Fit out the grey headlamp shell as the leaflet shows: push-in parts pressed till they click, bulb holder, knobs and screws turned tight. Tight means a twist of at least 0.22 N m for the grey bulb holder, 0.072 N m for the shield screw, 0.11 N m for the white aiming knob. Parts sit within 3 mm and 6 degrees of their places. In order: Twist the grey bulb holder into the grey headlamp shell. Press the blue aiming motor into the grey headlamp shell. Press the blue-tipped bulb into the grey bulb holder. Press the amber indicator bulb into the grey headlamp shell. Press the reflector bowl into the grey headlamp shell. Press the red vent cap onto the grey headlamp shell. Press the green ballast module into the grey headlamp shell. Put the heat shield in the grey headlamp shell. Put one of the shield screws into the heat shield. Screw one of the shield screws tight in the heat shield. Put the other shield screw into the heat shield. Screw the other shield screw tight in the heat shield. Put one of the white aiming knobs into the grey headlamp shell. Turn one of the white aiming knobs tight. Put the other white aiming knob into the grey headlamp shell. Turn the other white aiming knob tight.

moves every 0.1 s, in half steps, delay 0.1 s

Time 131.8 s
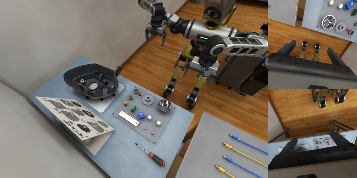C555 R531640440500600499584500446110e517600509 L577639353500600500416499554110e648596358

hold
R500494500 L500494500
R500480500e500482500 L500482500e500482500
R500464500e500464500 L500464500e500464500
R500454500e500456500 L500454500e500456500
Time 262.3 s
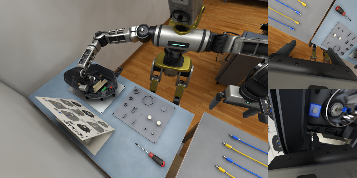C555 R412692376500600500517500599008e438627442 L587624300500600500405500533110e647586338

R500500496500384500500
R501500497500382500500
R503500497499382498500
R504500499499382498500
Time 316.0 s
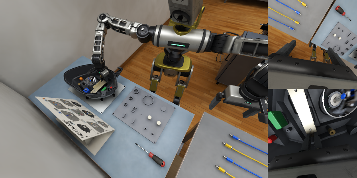C555 R435692403500600500413500550013e446610469 L587624300500600500405500533110e647586338

R494500502500382500500
R494502500500382500500
R496502500499398498487e500506500
R500502500500482500500
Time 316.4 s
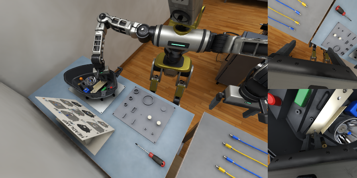C555 R434692403500600500405500468008e446610469 L588624300500600500405500533110e647586338

R503502501500570500500
R504502500500610500500
R506502500500618500500
R506502500500618500500
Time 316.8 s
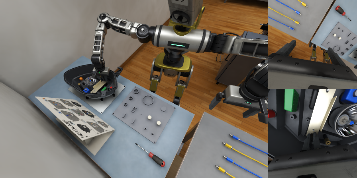C555 R434692403500600500406500535008e446610469 L587624300500600500405500533110e647587338

R506500498502618499500e497508499
R506500498502618499500
R505502496500618500500
R502502495501618502500
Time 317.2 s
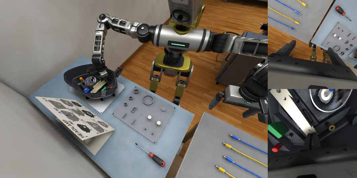C555 R435692402500600500469500595008e446611469 L587624300500600500405500533110e647586338

R502502495502602499510
R502502499502520499505
R501502502500432500500
R499502503499390498500e501504504
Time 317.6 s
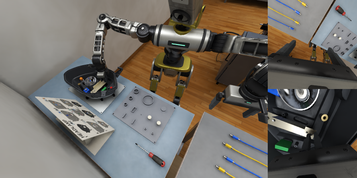C555 R435692402500600500486500599013e446610468 L587624300500600500405500533110e647586338

R500502504499380498500
R498502505500380500500
R498502505500382500500
R497502503502382499500
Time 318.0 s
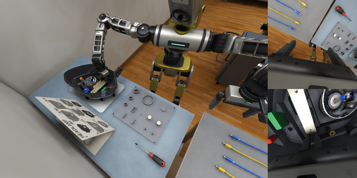C555 R435692402500600499413500550013e446610469 L587624300500600500405500533110e647586338

R493502505502382499500
R494502502500382500500e501504502
R494502502500398500487
R499502503500480500500
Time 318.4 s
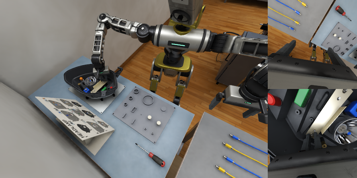C555 R434692403499600500405499468013e446611469 L587624300500600500405500533110e647586338

R503502503502570499500
R504502500500612500500
R504502500500620500500
R504502500502620499500
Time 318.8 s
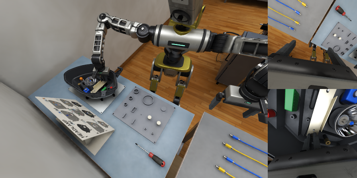C555 R434692403500600499406500534008e446610469 L587624300500600500405500533110e647586338

R506502498502620499500e498508501
R505502496503620501500
R505502496502620499500
R502502495500620500500
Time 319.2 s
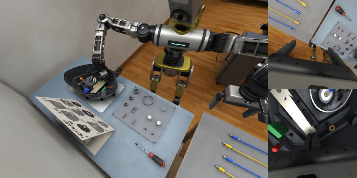C555 R435692402500600500468500595008e446611469 L587624300500600500405500533110e647586338

R502502495500612500500
R501502497502570499500
R501502497502526499500
hold
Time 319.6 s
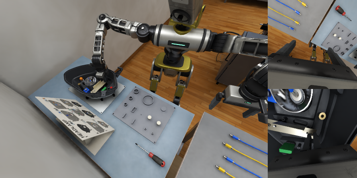C555 R435692402500600500521500598008e445611468 L587624300500600500405500533110e647586338

R502502499
R502502499500492500510
R503502501499450498505
R500502500499406498500
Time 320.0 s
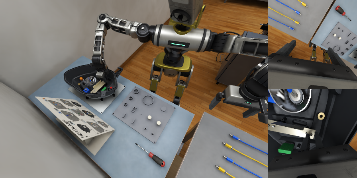C555 R435692402500600500505500600014e445611468 L587624300500600500405500533110e647586338

R500502504500386500500e502506506
R500502504499382498500
R499502503499380498500
R497502503500382500500
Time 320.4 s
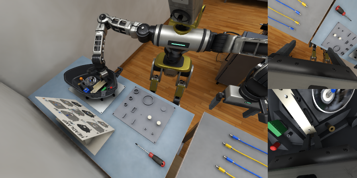C555 R435692403500600500427500568012e446611469 L587624300500600500405500533110e647586338

R497502503500382500500
R495502504502382499500
R494502502502382499500
R496502500500398500487
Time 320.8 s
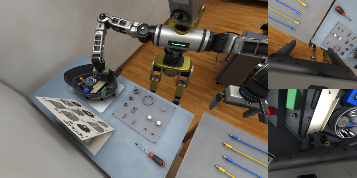C555 R434692403500600500401500485013e446610469 L587624300500600500405500533110e647586338

R499502503500480500500
R501502504502570499500e501506502
R503502503502612499500
R504502500500620500500
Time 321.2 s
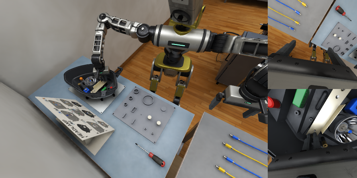C555 R434692403500600500401500513008e446611469 L587624300500600500405500533110e647586338

R504502500500620500500
R506502498502620499500
R506502498502620499500e497510499
R505502496502620499500
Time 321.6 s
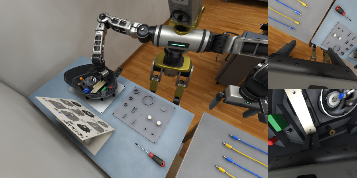C555 R435692402500600500448500585008e446611469 L587624300500600500405500533110e647586338

R503502497502622499500
R502502495500606500510
R502502499500522500505
R501502502500432500500
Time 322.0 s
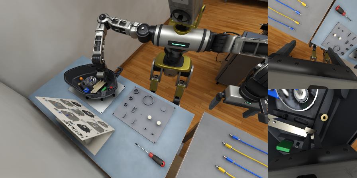C555 R435692402500600499503501600013e446611469 L587624300500600500405500533110e647586338

R500502504502390499500
R500502504502382499500
R498502505501382497500
R497502503499382498500e502504506
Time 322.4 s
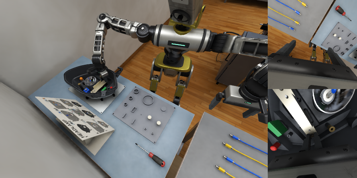C555 R435692403500600500427500568013e446610468 L587624300500600500405500533110e647586338

R497502503500382500500
R497502503500382500500
R494502500500382500500
R494502500502398499487
